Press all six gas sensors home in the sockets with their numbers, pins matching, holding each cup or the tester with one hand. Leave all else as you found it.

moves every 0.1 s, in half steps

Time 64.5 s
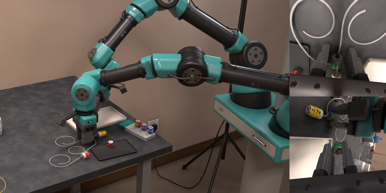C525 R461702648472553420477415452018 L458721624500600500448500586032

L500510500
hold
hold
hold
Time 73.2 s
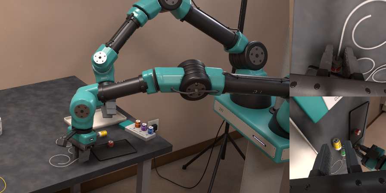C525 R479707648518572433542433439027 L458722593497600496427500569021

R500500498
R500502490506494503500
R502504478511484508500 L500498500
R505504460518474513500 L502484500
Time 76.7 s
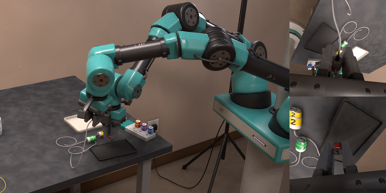C525 R482709614504600494590494457018 L468682588487596524415477547021

R489468504472548473500
R489486504465558464500 L500502502
R489496504464562460500 L496510510
R487498504464562460500 L491522517
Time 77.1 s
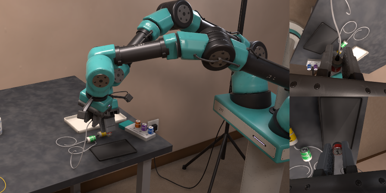C525 R480706615519593469564464432018 L468683589487596524415477547021

R487498506465562456500 L487538530
R487496506465562454500 L483552544
R487496506467560452500 L477566555
R489498506470558450500 L474572557
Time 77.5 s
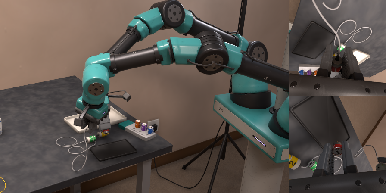C525 R477705616525571434506431428018 L464696600488596524415477547021

R489498506470558448500 L477566555
R489496504470556446500 L480552545
R489498504471556445500 L487538532
R489498506473554443500 L492526521
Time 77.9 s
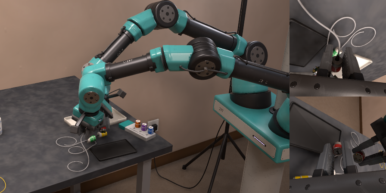C525 R475704617516546412450427453018 L460706608487596524415477547021

R489498506473554441500 L496512510
R489498506473554441500 L497504504
R489498504475552441500
R489500506476550439500
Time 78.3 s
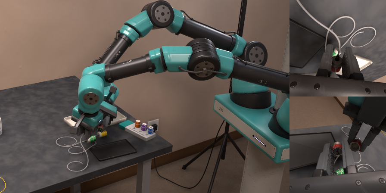C525 R472703618497528404415448488018 L460707609487596524415477547021

R489498504476550439500
R489498506477550440500
R489496504477550440500
R489496506477548440500
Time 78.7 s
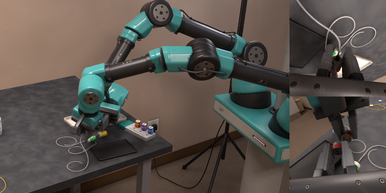C525 R469703619468518407405499532018 L460707609487596524415477547021

R489496504478544446500
R489498504481540452500
R493500503485530465500
R496500501491520478500
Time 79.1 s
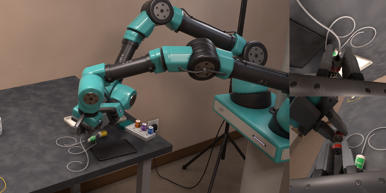C525 R468702620451519415420530552018 L460707609487596524415477547021

R498500502496510489500
hold
hold
R500498498
hold
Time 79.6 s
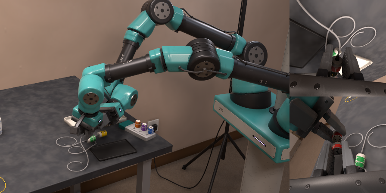C525 R467702620449520417424535555018 L460707609487596524415477547021

hold
R495500493502500500500
R490500484504498503500
R489502482
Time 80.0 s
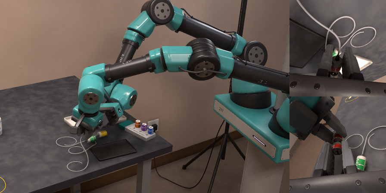C525 R466702618449521416424534555018 L460707609487596524415477547021

R490504484502500500500
R492504487
R494502489
R494500489
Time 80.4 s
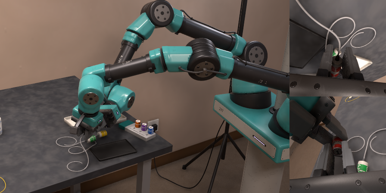C525 R465703615449521417423533555018 L460707609487596524415477547021

R492502487
R492502485
R493502483
R492502485
